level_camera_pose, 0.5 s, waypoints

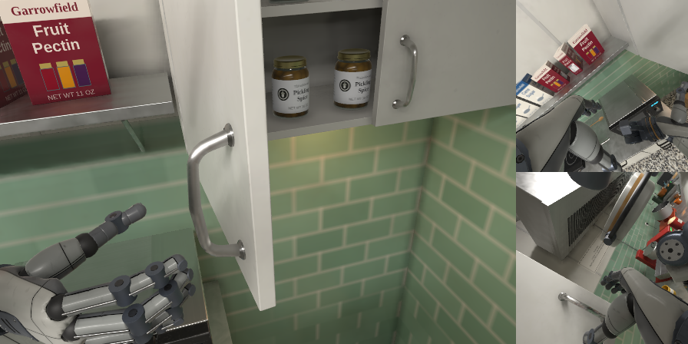R -104 193 247, 82 -18 54, 54 -1 -84, 86, tips 15 -8 123, 21 95 126, 5 93 126, -12 91 123, -28 95 107. L -331 86 209, 0 100 0, 26 0 -97, 96, tips 15 12 123, 21 -106 124, 4 -106 125, -12 -107 122, -28 -104 102. Camera 1810, -3 47 88, 100 6 0
R474548312582482554554499416086t500500500i500500500m500500500r500500500l500500500 L417521302500600500526500403096t500500500i500500500m500500500r500500500l500500500

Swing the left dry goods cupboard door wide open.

R469553308582481553554499416085t500504501i500502500m500504500r500507499l501503499
